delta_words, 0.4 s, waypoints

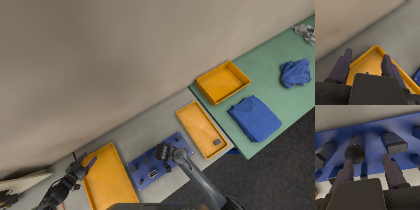R 25 829 2, 0 100 0, 85 0 53, 58. L -405 800 -23, 25 62 75, 95 0 -31, 59. Base. Head 0 69. Camera 970, 0 93 36, 100 0 0

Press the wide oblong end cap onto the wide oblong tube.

R right 22 away 3 tipaway 0 open 6 L right 0 tipaway 0 B500500500
